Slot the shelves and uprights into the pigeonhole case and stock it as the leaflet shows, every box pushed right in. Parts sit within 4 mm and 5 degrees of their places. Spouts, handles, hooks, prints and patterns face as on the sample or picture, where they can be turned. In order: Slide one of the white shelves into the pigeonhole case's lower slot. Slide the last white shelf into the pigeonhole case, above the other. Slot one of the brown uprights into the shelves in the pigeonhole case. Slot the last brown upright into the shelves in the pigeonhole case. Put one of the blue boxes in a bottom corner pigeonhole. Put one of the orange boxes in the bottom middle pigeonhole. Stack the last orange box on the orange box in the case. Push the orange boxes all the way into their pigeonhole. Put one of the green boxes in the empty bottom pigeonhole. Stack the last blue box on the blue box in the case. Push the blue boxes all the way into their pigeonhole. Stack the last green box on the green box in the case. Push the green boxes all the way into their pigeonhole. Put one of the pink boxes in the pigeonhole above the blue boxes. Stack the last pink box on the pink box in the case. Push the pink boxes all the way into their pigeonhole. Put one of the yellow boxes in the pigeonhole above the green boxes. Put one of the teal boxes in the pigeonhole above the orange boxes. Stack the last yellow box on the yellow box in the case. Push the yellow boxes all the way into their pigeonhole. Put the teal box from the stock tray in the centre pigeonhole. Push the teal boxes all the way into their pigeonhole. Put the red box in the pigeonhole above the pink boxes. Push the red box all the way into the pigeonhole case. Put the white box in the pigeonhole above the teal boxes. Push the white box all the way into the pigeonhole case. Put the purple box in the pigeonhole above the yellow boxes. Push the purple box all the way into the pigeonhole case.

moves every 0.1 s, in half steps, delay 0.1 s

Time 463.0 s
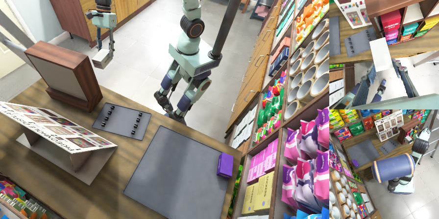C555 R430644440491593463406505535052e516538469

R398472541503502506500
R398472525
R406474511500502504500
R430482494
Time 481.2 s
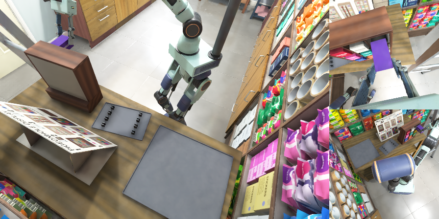C555 R381637449483589457407500537052e480562481

R476500440
R479502444
R484504456
R489504471
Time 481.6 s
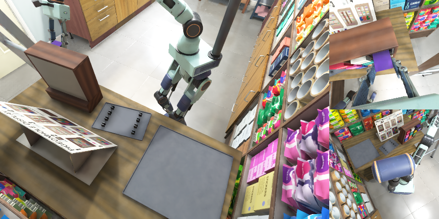C555 R376638437483589457407500537052e476567476

R495506485
R499508495
R500506500
hold
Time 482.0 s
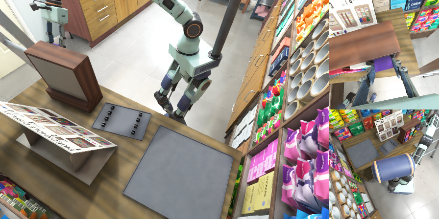C555 R375640434483589457407500537052e474569473

hold
hold
R500502500500500500510
hold
R500500500
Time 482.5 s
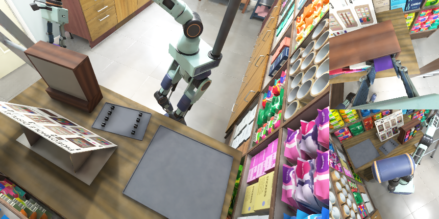C555 R375640434483588456407500537053e475569474

hold
hold
hold
R503502511
R508504523
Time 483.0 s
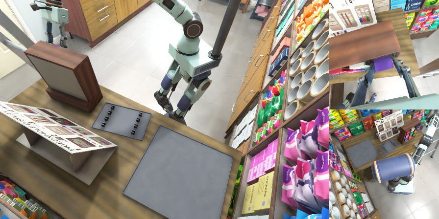C555 R375640434483588456407500537062e475569474

R511506536
R516508541
R512506532
R507502516
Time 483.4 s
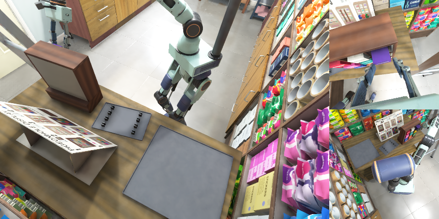C555 R377641441483588456407500537062e477566477

hold
hold
R499500502501500498468
hold
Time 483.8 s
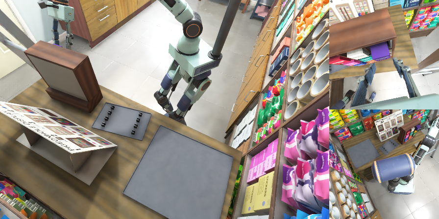C555 R378641443483588456407500537062e478565478

hold
hold
hold
hold
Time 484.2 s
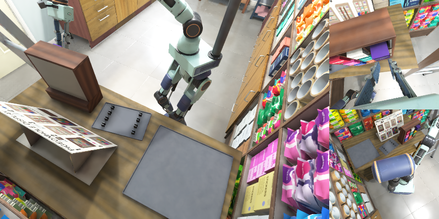C555 R378641443484589457407501537030e477565478

R499500497
R495500488
R492500477
R490502469
R488502465
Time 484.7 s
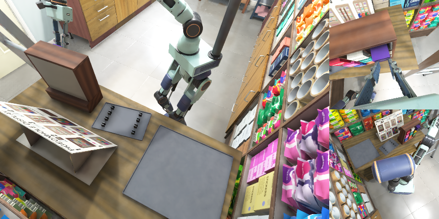C555 R377641441484589457407501537030e476567477

R489500475
R494500487
hold
hold
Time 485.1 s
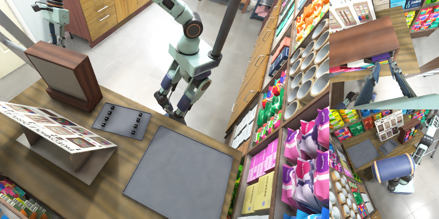C555 R375641436484589457407501537030e474569474

hold
R503498511
R509498524499500502540
R517500547499500502540
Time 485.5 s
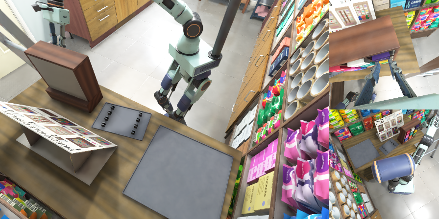C555 R376641437483589457407500537030e475569475

R525500565500500500540
R528500571499500497540
R527500569501500498540
R520502553500498500540
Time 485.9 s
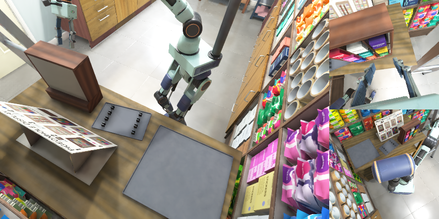C555 R381641450483588456407501537071e479563481

R512500532500498500540
R505500515501500498540
R502500504501500498532
hold
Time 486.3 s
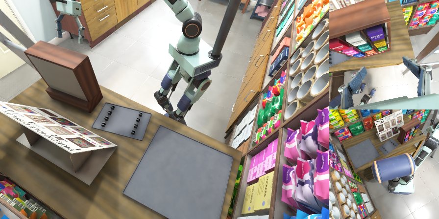C555 R384641457484588456407501536127e482561485

R498500499500500500500
hold
hold
hold
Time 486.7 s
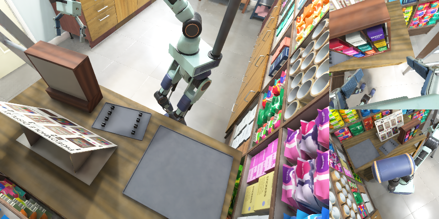C555 R383641457484588456407501536138e481561485

hold
hold
hold
hold
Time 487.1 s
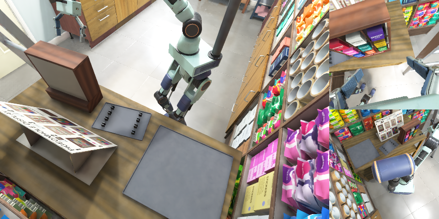C555 R384641457484588456407501536138e481561485

hold
hold
hold
hold
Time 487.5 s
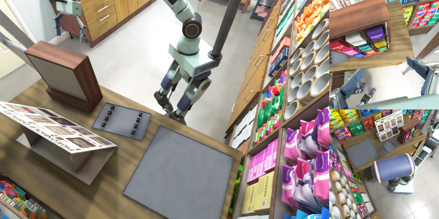C555 R384641457484588456407501536138e481561485

done
